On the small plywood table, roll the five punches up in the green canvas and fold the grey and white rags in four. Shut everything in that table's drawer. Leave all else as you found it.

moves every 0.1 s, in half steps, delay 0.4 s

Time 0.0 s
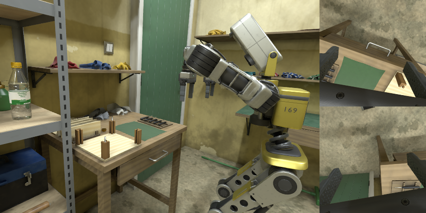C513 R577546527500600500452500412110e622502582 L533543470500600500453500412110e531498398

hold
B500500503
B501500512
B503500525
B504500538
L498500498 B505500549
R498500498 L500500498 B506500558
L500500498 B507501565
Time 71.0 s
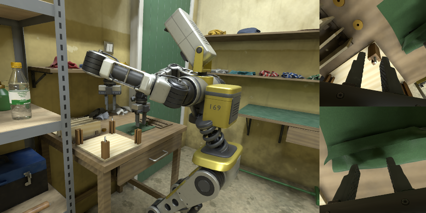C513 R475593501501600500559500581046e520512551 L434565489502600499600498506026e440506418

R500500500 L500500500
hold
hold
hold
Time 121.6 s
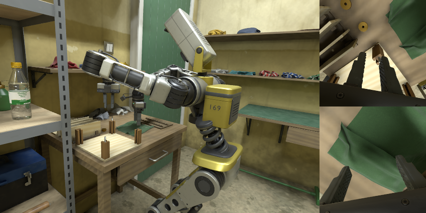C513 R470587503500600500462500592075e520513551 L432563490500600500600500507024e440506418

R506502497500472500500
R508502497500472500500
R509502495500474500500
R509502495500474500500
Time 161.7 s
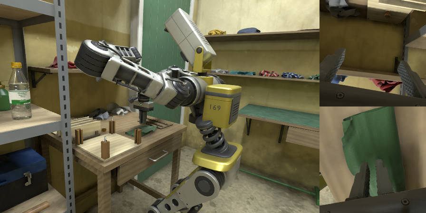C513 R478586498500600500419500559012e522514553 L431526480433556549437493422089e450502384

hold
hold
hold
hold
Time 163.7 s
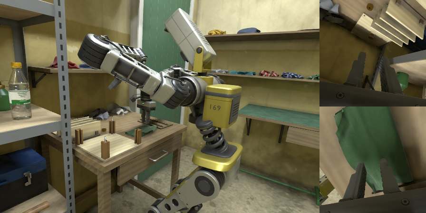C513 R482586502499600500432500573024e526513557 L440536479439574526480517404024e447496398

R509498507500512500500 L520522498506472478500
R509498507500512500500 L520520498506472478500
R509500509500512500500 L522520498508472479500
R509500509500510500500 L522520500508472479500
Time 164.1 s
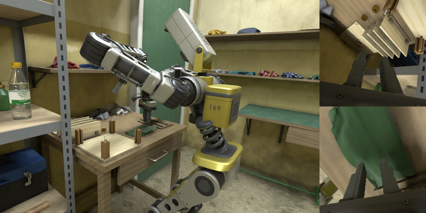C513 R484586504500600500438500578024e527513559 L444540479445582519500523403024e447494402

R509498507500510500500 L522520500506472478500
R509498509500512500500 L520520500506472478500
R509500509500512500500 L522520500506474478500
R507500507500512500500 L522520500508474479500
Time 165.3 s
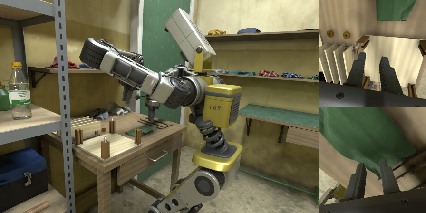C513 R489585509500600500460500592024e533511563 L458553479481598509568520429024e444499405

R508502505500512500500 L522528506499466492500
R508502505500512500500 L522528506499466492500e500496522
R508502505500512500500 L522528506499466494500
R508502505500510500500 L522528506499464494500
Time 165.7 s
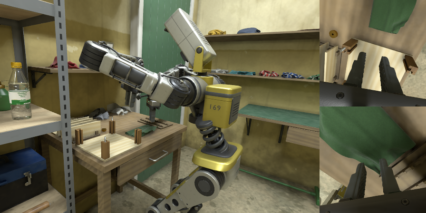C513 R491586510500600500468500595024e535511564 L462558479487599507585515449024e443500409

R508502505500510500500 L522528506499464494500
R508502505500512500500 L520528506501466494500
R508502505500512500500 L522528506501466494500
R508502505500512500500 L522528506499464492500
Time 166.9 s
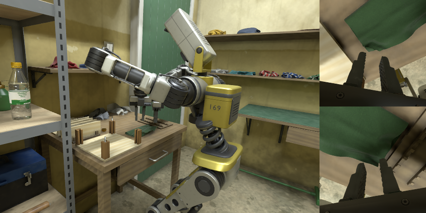C513 R496588513500600500493500600024e539512567 L475580483499600500598501521024e441504424

hold
hold
R500500500500498500504 L500500500502502500504
R500500500500494502500 L500500500502504500500
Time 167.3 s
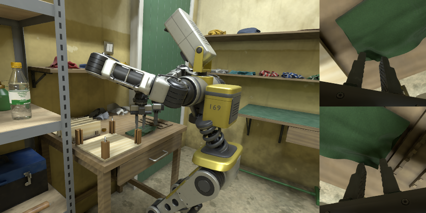C513 R496591513500600500493500600024e538512567 L476590484500600500597500523024e440508427

R500500500498492504500 L502498500502508500500
R500498500498488504500 L502498500504512498500
R500498500498486504500 L502498500506516499500
R500498498497484506500 L502498500506518499500
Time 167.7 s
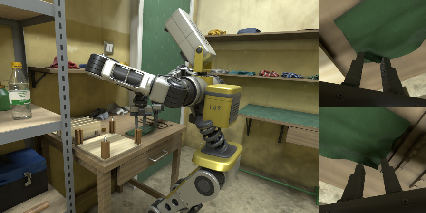C513 R496591513499600500491500600028e538512567 L476590484500600501598500522028e440508426

R500498500495482506500 L504498500506518499500
R500498500495480506500 L502498500506518497500
R500498500495482506500 L502500498508518497500
R500498498495482506500 L504500498508518499500
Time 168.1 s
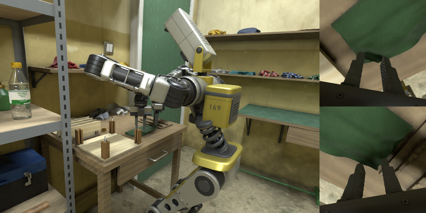C513 R496590513496600498482502598028e540512568 L476590484501600505599498511028e440509424

R500498500495482506500 L504498498506518499500
R500498500497482506500 L504498500506518499500
R500498500497482506500 L504498500506518499500
R500498498495482506500 L502498500506518497500
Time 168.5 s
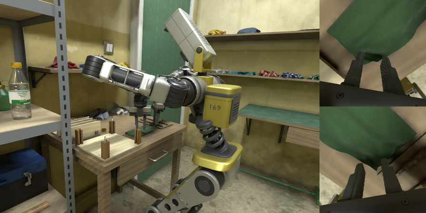C513 R496590513493599493468504595028e543514570 L477589483504599510600496497028e439510420

R500498500495480506500 L502498500506518497500
R502500498495480506500 L502498500508518499500
R502500500495482506500 L504498500508520499500
R500498500497482508500 L504498498506520499500
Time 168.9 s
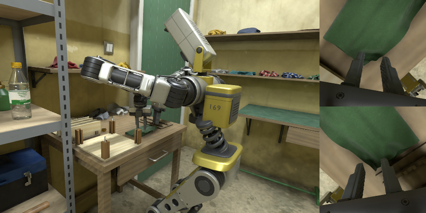C513 R496589513489599489455505589028e546515572 L478589484507599514598495483028e439512417

R500498500497482508500 L504498498506518499500e501498488
R500498498495482506500 L504498498506518497500
R502500498496482504500 L504500500506518497500
R500506498495484506500 L502506500506516499500
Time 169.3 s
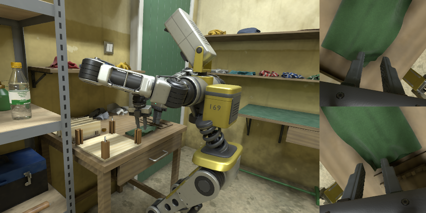C513 R496589512486598484441504580028e549516574 L478588483511598518594495467028e438513414

R500516500498490504500 L502518500
R502526500e496508500 L500528498
R500526500 L500528500500500500500
R500520500 L500520500
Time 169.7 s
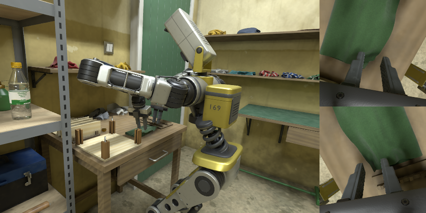C513 R496589512485597480432504573028e552518575 L479589483515597521590496457028e438514411

R500512500 L500510500
L500504500
hold
hold
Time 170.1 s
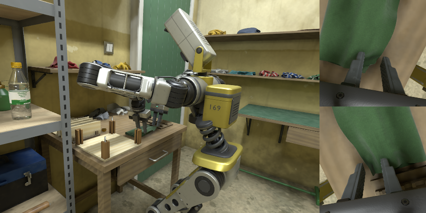C513 R497594512485597479431504572028e551520575 L479594483515597521589496456028e438517412

R500500500500500500472 L500500500500500500472
hold
hold
hold
hold
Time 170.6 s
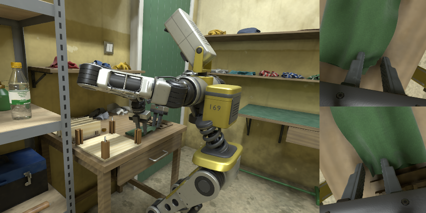C513 R497595512485597479431504572028e551520575 L479595483515597521590496456028e438517413

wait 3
R500494502 L498494502
R498488502 L496486504
R496480504 L493478505
R494476503 L491474507
R491470507 L487468509
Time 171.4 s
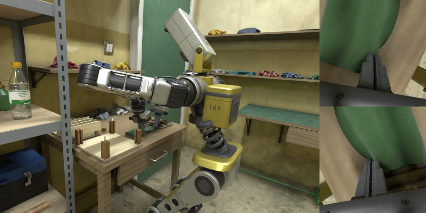C513 R497595512485597479431504572001e551520575 L479595483515597521590496456001e438517412

R487466511 L483464512
R481466514 L479464514
R476468516 L476466518
R474468518 L474468520e504482504
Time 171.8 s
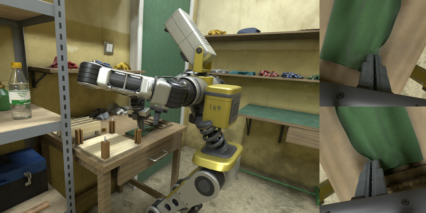C513 R496590513485597479431504572001e552518575 L478590485515597521590496456001e438515411

R474470520 L474472522
R470476523 L470476521
R468482525 L468480523
R466486525 L466486525
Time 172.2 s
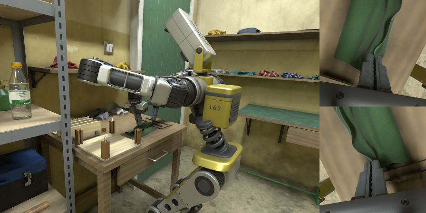C513 R491582517485597479431504572001e552515575 L472581488515597521590496456001e439511411

R466488525 L465488527
R466492525e485496493 L465492527
R463498527e485498493 L465498527
R463504527 L463504527
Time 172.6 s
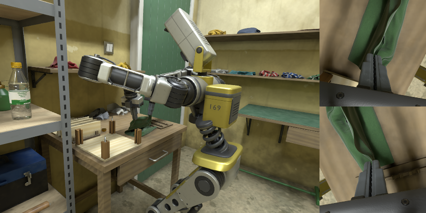C513 R485578521485597479431504572001e550514574 L466577493515597521589496456001e439510413

R465508527 L466508525
R470508523 L470508521
R476508518 L474508520
R481506512 L481506514
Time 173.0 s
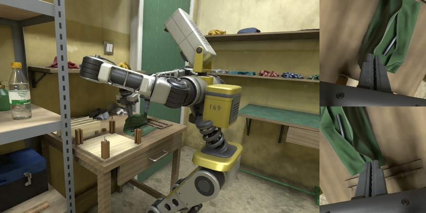C513 R477577527485597479431505572001e547514573 L459576499515597521590496456001e439511417

R487504511 L487504511
R493502505
R498500502 L498500502
hold
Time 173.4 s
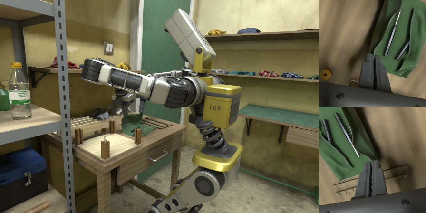C513 R471579531485597479431505572001e544516572 L452578503515597521589496456001e438513421

hold
hold
R502498498 L502498498e502490500
R504498496 L504496496
R507496495 L509494495
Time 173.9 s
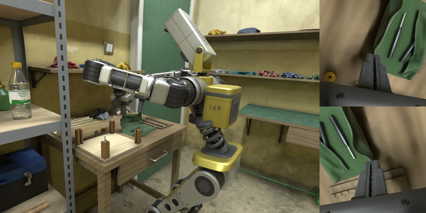C513 R469579532485597479431504572001e544517571 L451578504515597521590496456001e438513421

R509494493 L509496493
R513492491 L511492491
R515492491 L515490489
R515490489 L515490487
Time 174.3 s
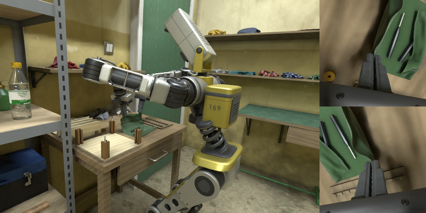C513 R470578532485597479431504572001e544516572 L452577503515597521590496456001e439512421

R513490489 L515490487
R513492489 L515490489
R515492489 L515490489
R515490489 L515488489
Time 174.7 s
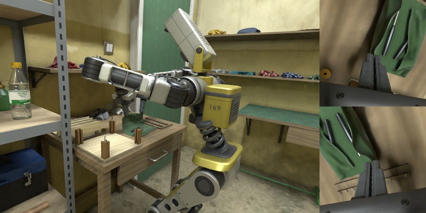C513 R473577530485597480431504572001e546515572 L455575501515597521590496456001e439511419

R513490489 L515488489
R513490489 L515488489
R513490491 L515488489
R513490491 L515488489
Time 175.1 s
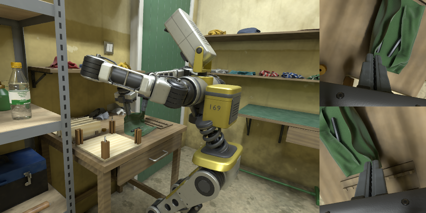C513 R476575527485597480431504572001e548514573 L458573499515597521590496456001e439510417

R513492491 L513488491
R513492489 L513486491
R513490489 L513486489
R513490491 L513490491
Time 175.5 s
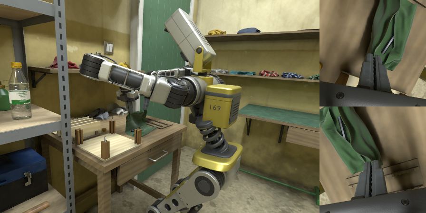C513 R479572525485597480431504572001e549512573 L461570496515597521590496456001e439508415

R509492493 L511492493
R507496495 L509492495
R504496496 L506494497
R502498498
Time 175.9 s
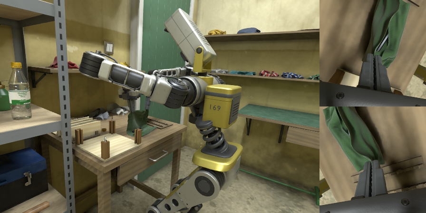C513 R482570523485597480431504572001e551511573 L464568494515597521590496456001e440507413

hold
hold
hold
hold
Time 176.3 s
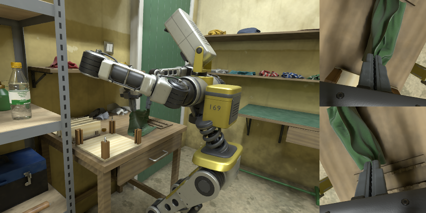C513 R483570522485597479431504572001e551511573 L466566494515597521590496456001e440506412

R502498500 L500498498
R502496498 L502496498
R504494496 L504494498
R506492497 L504492496
R507490495e504486498 L507490495
R509488493 L507490495
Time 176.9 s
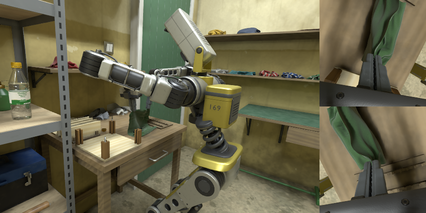C513 R483569522485597479431504572001e551511574 L466566493515597521590496456001e440506412

R509486493 L509490493
R509488495 L509490493
R507488495 L507490495
R507490495 L504490496
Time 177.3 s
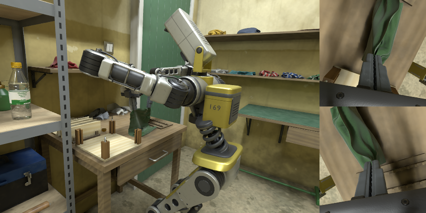C513 R485567521485597480431504572001e552508573 L467564493515597521590496456001e440505411

R504494496 L504492498
R504496498 L504496498
hold
hold
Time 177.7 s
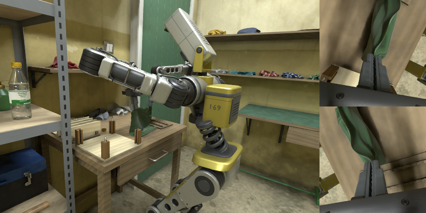C513 R486565520485597480431504572001e553507573 L468562491515597521590496456001e441504410

hold
hold
hold
hold
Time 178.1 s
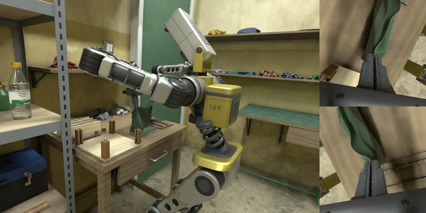C513 R487564520485597479431504572001e553507573 L469562491515597521590496456001e441504410

L500498500
R502498498 L502496498
R502496498 L502496498
R502494498 L504494496
R504494496 L504494496
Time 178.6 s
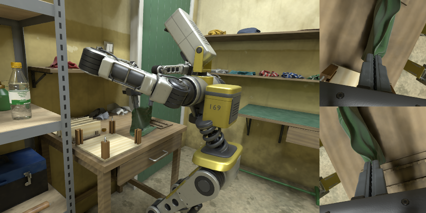C513 R487564520485597479431504572001e553507573 L469562491515597521590496456001e441504410

R504492496 L505492494
R504492496 L507492495
R504492496 L506492497
R504494496 L504492496
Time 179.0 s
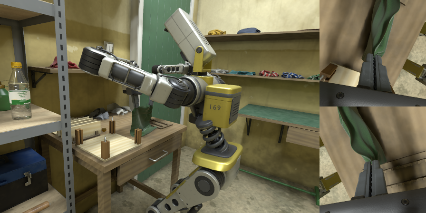C513 R487563519485597479431504572001e554507573 L470560491515597521590496456001e441504410

R504494498 L504494496
L504496496
R502498498
L500498500
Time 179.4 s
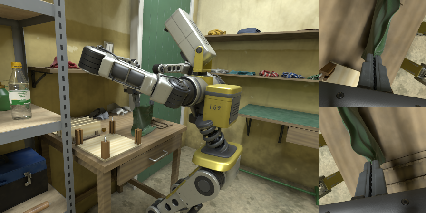C513 R488561518485597479431504572001e554506573 L471559490515597521590496456001e442503409

hold
hold
hold
hold
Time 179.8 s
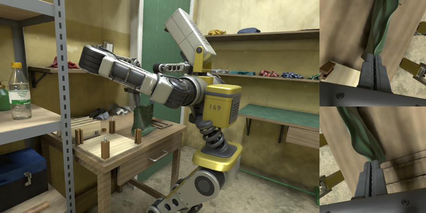C513 R489561518485597479431504572001e554505573 L471558489515597521590496456001e442503409

hold
R494502503 L496502504
R489502509 L489504509
R483506514 L481506514
R476508518 L474508518e499500510
R470510521 L468512523
R468510525 L463512529
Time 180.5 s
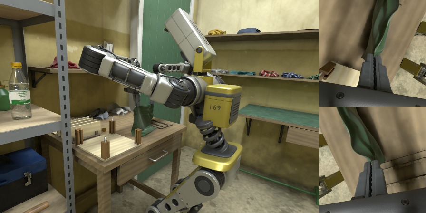C513 R488561519485597479431504572001e554506573 L470558490515597521590496456001e441503409

R465514527 L461516529
R466516525 L461520529
R466520525 L463522527
R468524525 L465524527
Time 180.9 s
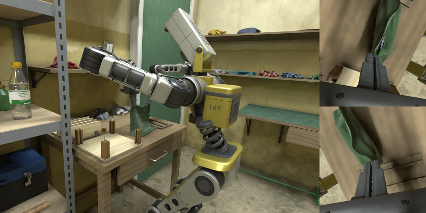C513 R482563523485597479431505572001e551508573 L464561495515597521590496456001e441504413

R468526523 L463526527
R468526523 L466528525
R470528523 L468530523
R472530522 L470532523
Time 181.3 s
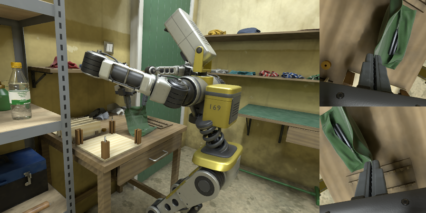C513 R474567529485597479431505572001e547511572 L456565501515597521590496456001e440507418

R474532520 L472534522
R474534518e483512492 L472538520e500512524
R476536518 L474540520e500516522
R478538516 L476540518e498522520
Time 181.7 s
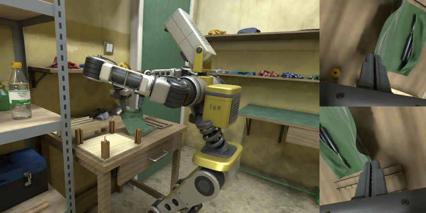C513 R468574534485597479431505572001e543515571 L449572506515597521589496456001e439511423

R479540514 L478542516e498524518
R481542514 L481544514
R485542513 L485546513
R489542511 L487546509
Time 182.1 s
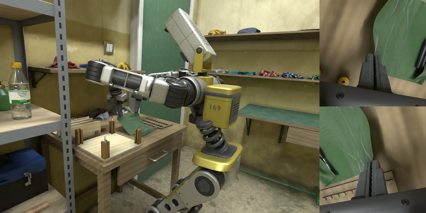C513 R462582538485597479431505572001e539519569 L442581511515597521589496456001e439515428

R491538507 L489542507
R492532503 L491534505
R496524504 L496526504
R498518504 L496518504
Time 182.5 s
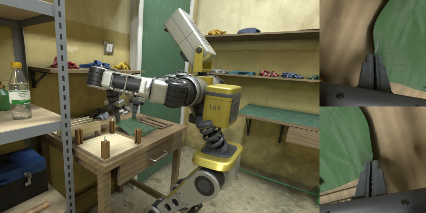C513 R459591540485597479431505572001e536524568 L439590513515597521589496456001e438521431

L498508502
L500502500
hold
hold
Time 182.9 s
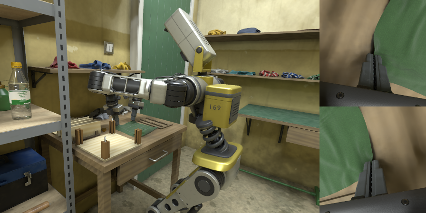C513 R458596541485597479431504572001e535527567 L438596514515597521590496456001e439524433

R500500500500500500527 L500500500500500500526
hold
hold
hold
hold
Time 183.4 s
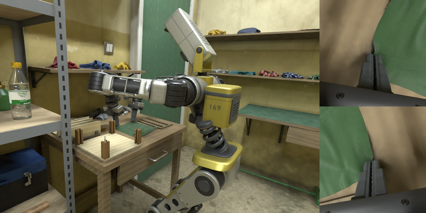C513 R458597541485597480431504572001e535527567 L438596514515597521590496456001e439524433

hold
R500490500 L500490500
R500478500 L500478500
R500466498 L502466500
R504462496 L504462496
R515464489 L519464486
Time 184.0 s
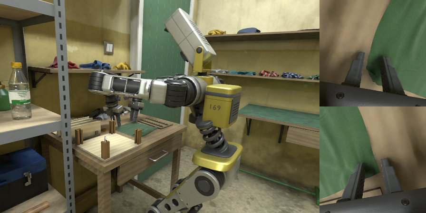C513 R458596541485597480431504572028e535527567 L438596514515597521590496456027e439524433

R528472478 L534470475
R537480471 L547480466
R543488468 L554488461e498478460
R545492466 L556492457e499478464
